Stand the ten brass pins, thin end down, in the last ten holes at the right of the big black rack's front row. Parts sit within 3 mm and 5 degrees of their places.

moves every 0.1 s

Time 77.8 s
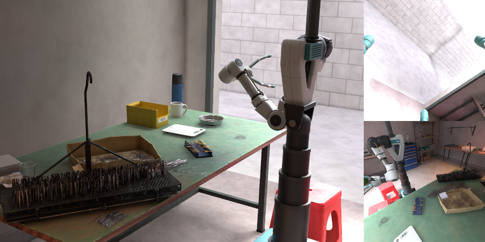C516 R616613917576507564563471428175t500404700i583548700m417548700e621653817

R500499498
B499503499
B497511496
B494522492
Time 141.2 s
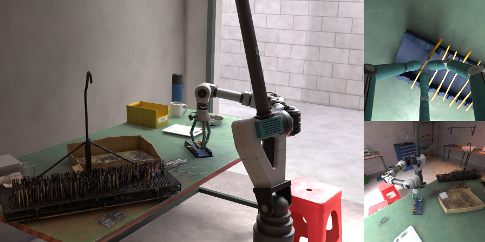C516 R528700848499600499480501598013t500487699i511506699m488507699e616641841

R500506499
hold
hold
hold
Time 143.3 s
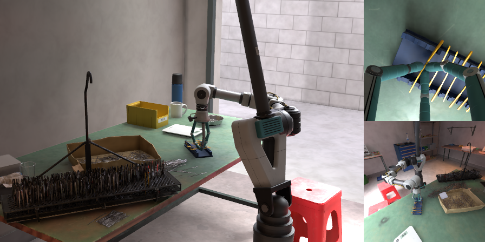C516 R528701848500600500479500598003t500492700i505505700m493505699e615641841

R500487498
R500488498
R501491499
hold
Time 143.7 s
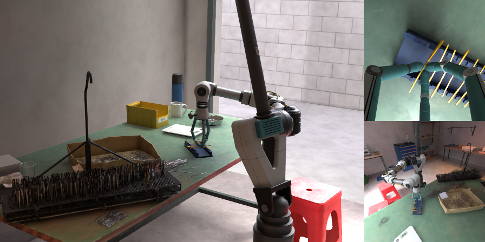C516 R528697848500600500479500598003t500492700i505505700m493505699e615640841

hold
hold
hold
R500498498500508500500
R500498497500518500500
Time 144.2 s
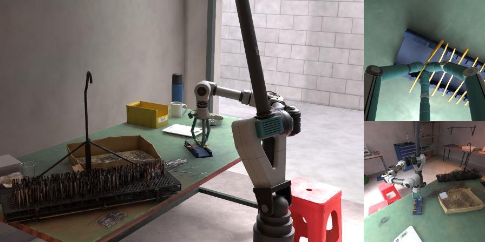C516 R528697848500600500483500599003t500492700i505505700m493505699e615639841

R501499496500534500500e503499500
R502499496500548500500
R503499496501560500500
R504499496501566500500
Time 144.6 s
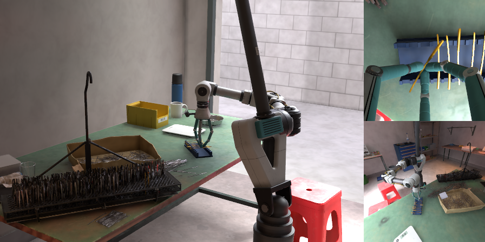C516 R528697847500600500537500593003t500492700i505505700m493505699e616639841

R504499495501570500500
R504499495500571500500
R503498495500571500500
R503499495500571500500
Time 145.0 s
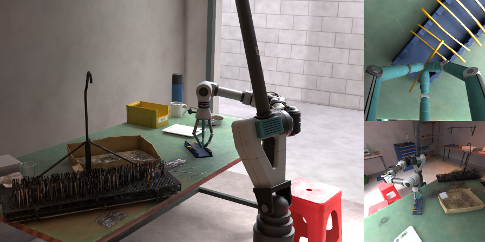C516 R530697846500600500592500538003t500492700i505505700m493505699e617640841

R503499495500571500500
R503499495500571500500e503501499
R503499495501571500500
R503498495501570500500
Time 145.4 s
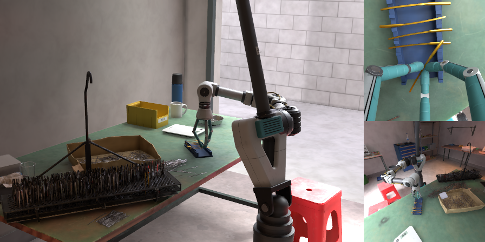C516 R531697844500600500591500460003t500492700i505505700m493505699e618641841

R503499495500569500500
R503500496500566500500
R502503496500555500500
R502507497500541500500
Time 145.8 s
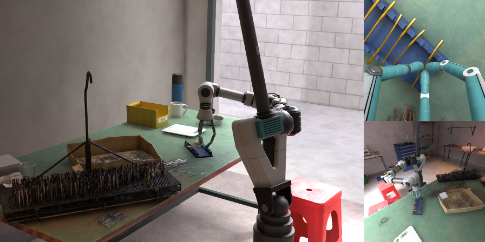C516 R532698843500600500543500410003t500492700i505505700m493505699e619642841

R501510497500524500500
R501511498500512500500
R500508498
R500505499
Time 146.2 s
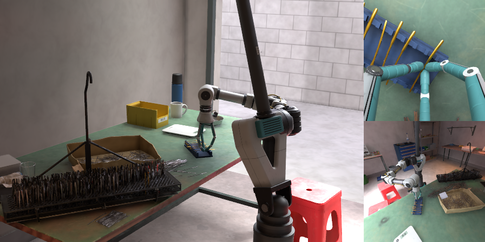C516 R532702843500600500529500404003t500492700i505505700m493505699e620643841

R500502499t500503499i499498499m501499500
Rt500498499i503500499m498500500
Rt500496499i505501500m496501500
Rt500496499i505501500m496501500
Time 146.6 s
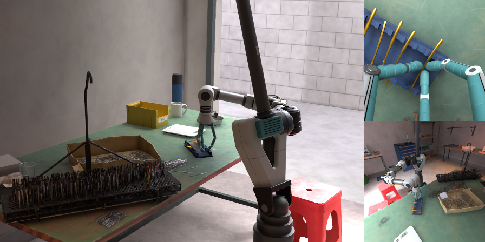C516 R532702843500600500529500404009t500489699i509505699m491505699e620644841

Rt500497500m497501500
Rt500499500
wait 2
R500495499
R500491499
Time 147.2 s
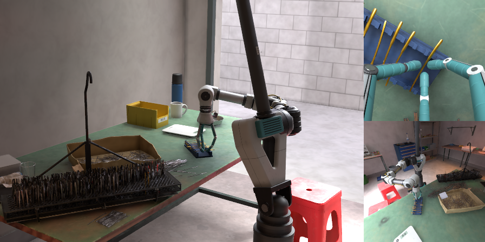C516 R532702843500600500529500404012t500487699i511506700m489506700e620644841

R502486499502495502500
R504484499503489506500
R509486499507479512500
R513490500509469517500
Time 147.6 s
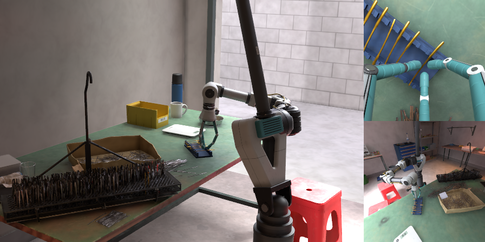C516 R533697844492600504542507410012t500487699i511506700m489506700e624642840

R517495500512461522500
R518498502513456524500
R519500502514454526500e585501470
R519500503515453526500
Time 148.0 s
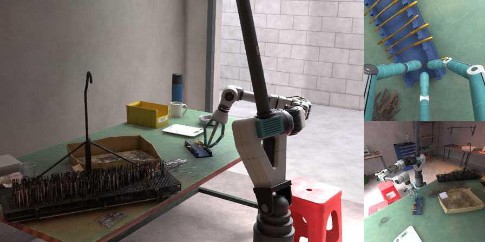C516 R537697845462592506574534443013t500487699i511506700m489506700e648644835

R518500504514454526500
R517500504514456525500
R515501506514458524500
R514502507514459524500
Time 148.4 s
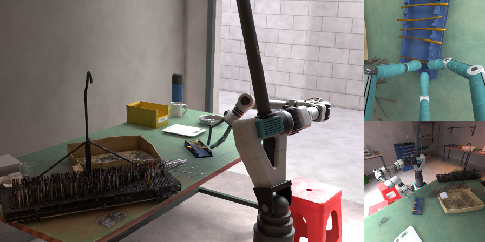C516 R541697845438578493578561489013t500487699i511506700m489506700e669642824

R512505508512465521500
R509509507509473516500
R505511504506483511500
R502512500
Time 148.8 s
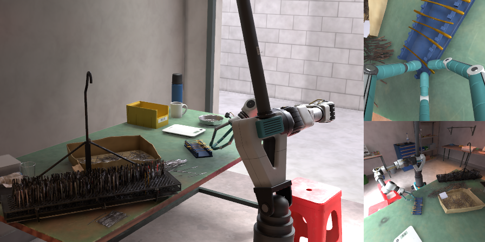C516 R543699847429568480565574517013t500487699i511506700m489506700e674643820

R501510499
R500506498
R500502498501499500500
R499500498
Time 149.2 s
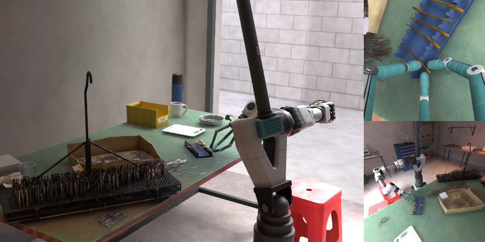C516 R543702847429567479564574519013t500487699i511506700m489506700e674644820

hold
hold
hold
R499499500
R498499500499499500500t500502500i497499500m503499500
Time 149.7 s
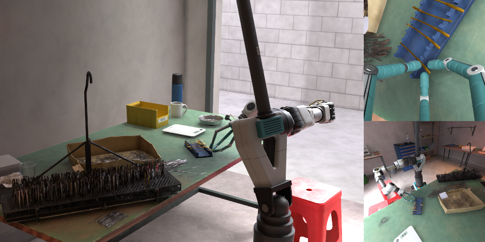C516 R543702847429567479564574519012t500487699i511506700m489506700e674644820

Rt500505500i495498500m504497500
Rm504497500
Rt500505500i496497500m504497500
Rt500505500i499500500m501500500
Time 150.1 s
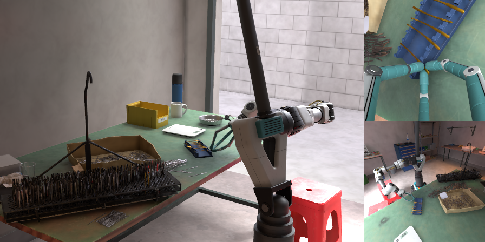C516 R543702847429567478564575519003t500493699i507504700m492503700e673644821

Rt500505500
R500498499t500501499i496498498m504498498
Ri495497498m505497498
Rt500501499i494496498m506497498
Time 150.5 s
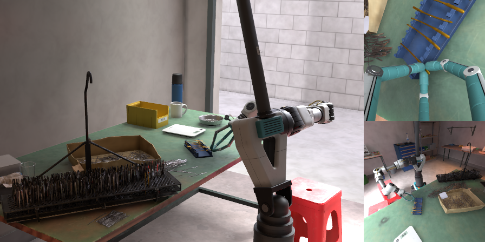C516 R543702847429567478564575519001t500494699i507503700m493503700e673644821

Ri495498499m505498499
R499497499
R499495499
R499492499
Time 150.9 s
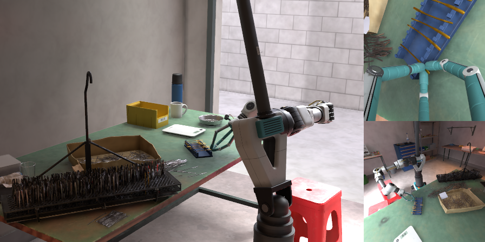C516 R543701847429567478564575519001t500495699i507503700m493503700e673644821

R499486498
R499480498
R499476498
R499475498
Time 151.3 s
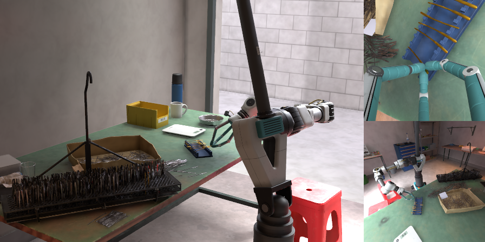C516 R542695847429567478564575519000t500495699i507503700m493503700e673643821

R499479498
R499484499
R499491498
R499495499m505499498
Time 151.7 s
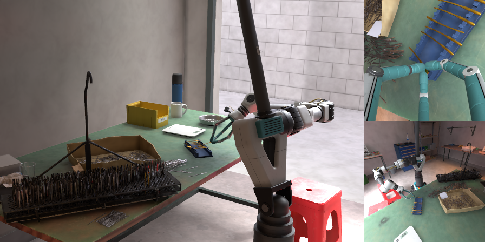C516 R542691847429567478564574519000t500495699i507503700m493503700e673643821

hold
Ri494498498
hold
hold
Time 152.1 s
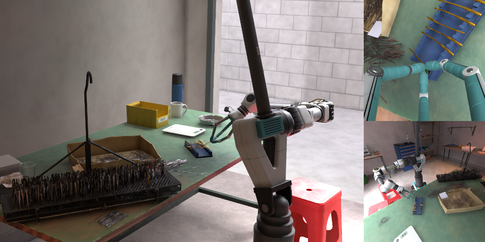C516 R542691847429567478564575519000t500495699i507503700m493503700e673643821

R499494494502499499500
R498488489505498499500
R495478480510495497500
R493470470516490496500
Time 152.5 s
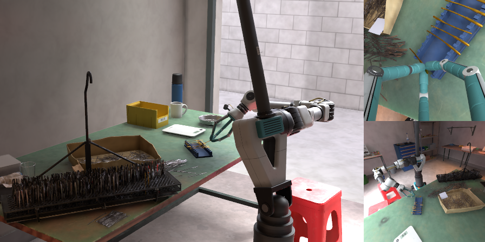C516 R541687843431569480564572526000t500495699i507503700m493503700e673642821

R489461458523485494500
R486457448529480492500e480493515
R484455439534475490500
R482457434537471488500
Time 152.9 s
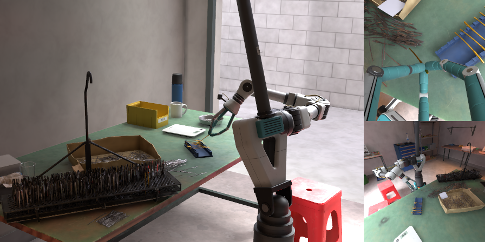C516 R538674827441580490559552562000t500495699i507503700m493503700e668640825

R481462430537467487500
R479466427536465486500
R478470425533463486500e402474534
R476473423531461486500e394465526
